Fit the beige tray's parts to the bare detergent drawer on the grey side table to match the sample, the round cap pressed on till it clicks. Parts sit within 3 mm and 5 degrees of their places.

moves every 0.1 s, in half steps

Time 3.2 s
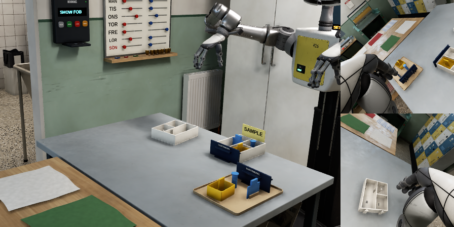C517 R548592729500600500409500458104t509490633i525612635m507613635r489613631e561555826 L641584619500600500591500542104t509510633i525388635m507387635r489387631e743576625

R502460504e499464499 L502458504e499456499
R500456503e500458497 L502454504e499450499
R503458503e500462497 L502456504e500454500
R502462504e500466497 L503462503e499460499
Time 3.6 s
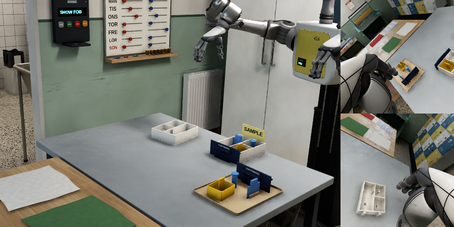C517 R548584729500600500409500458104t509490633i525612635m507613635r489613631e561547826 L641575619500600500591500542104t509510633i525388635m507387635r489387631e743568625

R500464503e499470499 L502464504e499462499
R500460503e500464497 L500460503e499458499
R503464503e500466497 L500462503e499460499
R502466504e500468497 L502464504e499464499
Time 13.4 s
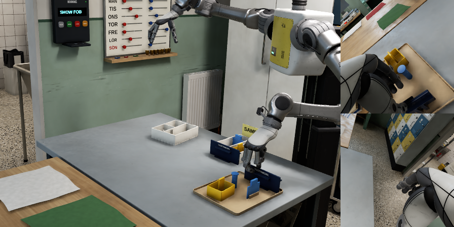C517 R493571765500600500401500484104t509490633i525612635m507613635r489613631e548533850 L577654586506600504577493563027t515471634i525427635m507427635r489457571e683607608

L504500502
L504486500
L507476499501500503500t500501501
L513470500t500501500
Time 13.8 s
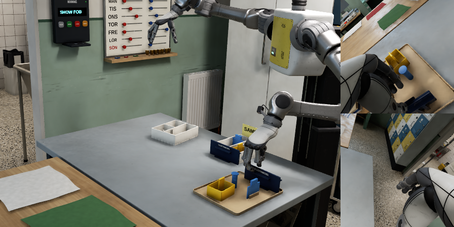C517 R492571765500600500401500484104t509490633i525612635m507613635r489613631e549534850 L578652586506600505577492563027t515471635i525427635m507428635r489457571e684606607

L529474501e524478496
L538484499e533478501
L535494497
L526502497
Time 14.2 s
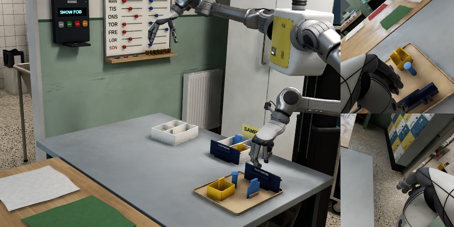C517 R493571765500600500401500484104t509490633i525612635m507613635r489613631e549533850 L584649586505600505577493563028t515472634i525427635m507427635r489457571e690602607

hold
R501500503
hold
hold
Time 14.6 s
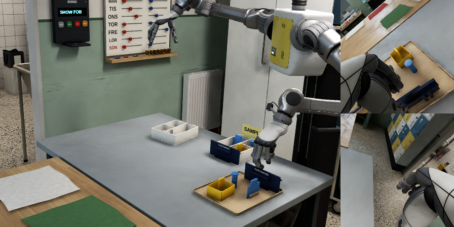C517 R493571765500600500401500484104t509490633i525612635m507613635r489613631e549533850 L585649585505600505577493563028t515472634i525427635m507427635r489457571e691602608

L504500502
L504504502
L501514503
L500520504
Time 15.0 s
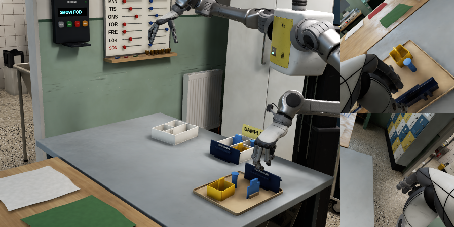C517 R493571765500600500401500484104t509490633i525612635m507613635r489613631e549533850 L585652585505600505577493563028t515472634i525427635m507427635r489457571e691602608

L501524503
L501524503500498500500
L501518503
L501508503
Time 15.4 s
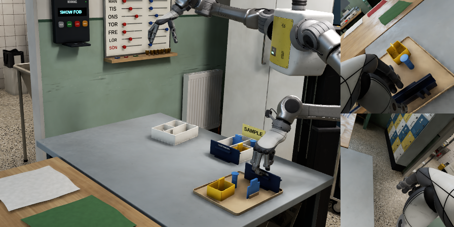C517 R493571765500600500401500484104t509490633i525612635m507613635r489613631e549533850 L585656585506600505577493564028t515472634i525427635m507427635r489457571e691605610

hold
hold
hold
Lt503482499i500509501m500511500
Lt505473495i499517494m499515495
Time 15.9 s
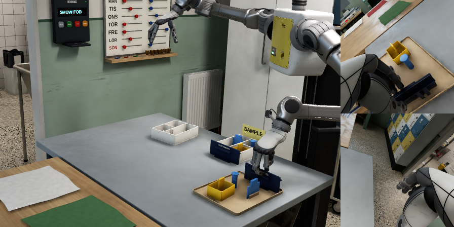C517 R493571765500600500401500484104t509490633i525612635m507613635r489613631e549533850 L585656586505600505577493564014t516463634i526432636m507433636r489457571e691605610

Lt505475494i498517494m499515494
Lt503485495i497517493m499515492
Lt505476489i497516492m499516490
Lt506472487i497516492
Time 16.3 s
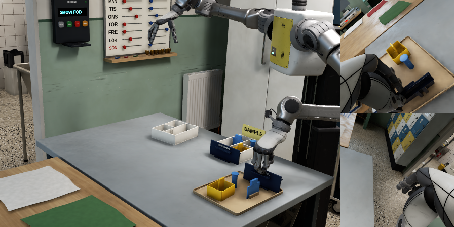C517 R493571765500600500401500484104t509490633i525612635m507613635r489613631e549533850 L585656586505600505577493564000t517457634i525440632m504441632r489457571e691605610

Lm500515490
Lm502515490
hold
Li499514493m499515490
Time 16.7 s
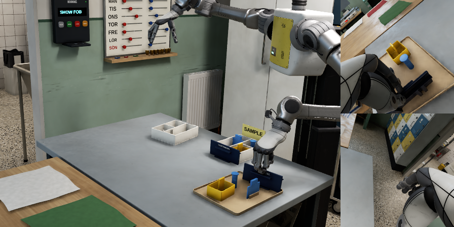C517 R493571765500600500401500484104t509490633i525612635m507613635r489613631e549533850 L585656586505600505577493564000t517457634i523440632m505442631r489457571e691605610

hold
hold
L502486501
L501472503
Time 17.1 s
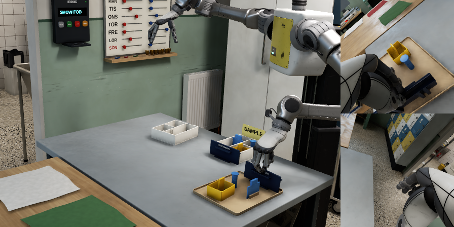C517 R493571765500600500401500484104t509490633i525612635m507613635r489613631e549533850 L585655586506600505577493564000t517457634i525441632m510441631r489457571e691605610

L499444506499504502500
L497418514499508502500
L488400532500520500500
L479398550501532498500
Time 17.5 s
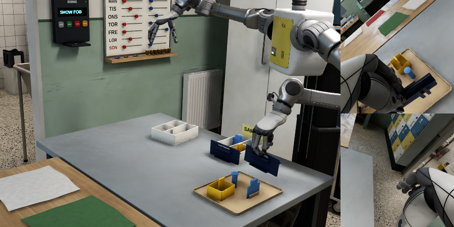C517 R493571765500600500401500484104t509490633i525612635m507613635r489613631e549533850 L583638590505600504583493556000t517457634i525441632m510441631r489457571e691598605

L472408564501540498500
L471424571501544498500
L470452572501546498500
L470478572501546498500
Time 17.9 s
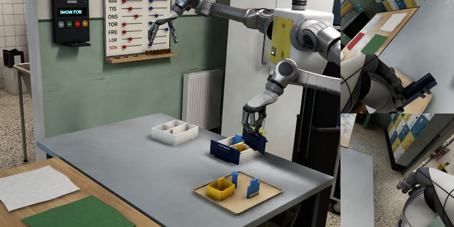C517 R493571765500600500401500484104t509490633i525612635m507613635r489613631e549533850 L577626604508600502596492528000t517457634i525441632m510441631r489457571e686587597

L468492571501544498500
L468496571503546499500
L468498571503546499500
L470498572503546499500
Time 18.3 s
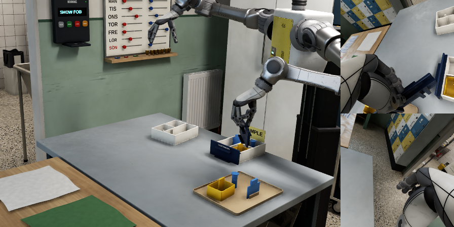C517 R493571765500600500401500484104t509490633i525612635m507613635r489613631e549533850 L571625618510600499599490497000t517457634i525441632m510441631r489457571e677582592

L470498572501546498500
L469498574501546498500
L468498573500546500500
L468498573502546501500
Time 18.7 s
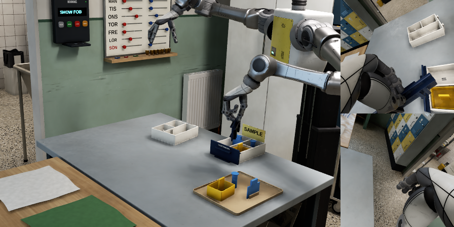C517 R493571765500600500401500484104t509490633i525612635m507613635r489613631e549533850 L565626632510599495593489465000t517457634i525441632m510441631r489457571e664580588

L470498572503546499500
L470498572501546498500
L470498572500546500500
L468498571500544500500
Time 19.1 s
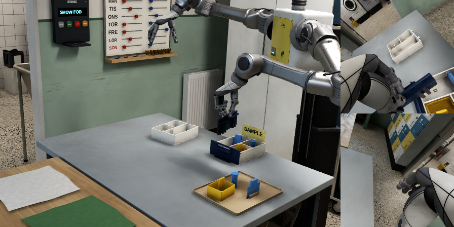C517 R493571765500600500401500484104t509490633i525612635m507613635r489613631e549533850 L559626647509599492577488437000t517457634i525441632m510441631r489457571e649582587

L469498574503544499500
L470496572501546498500
L470496572500546500500
L470498572500544500500
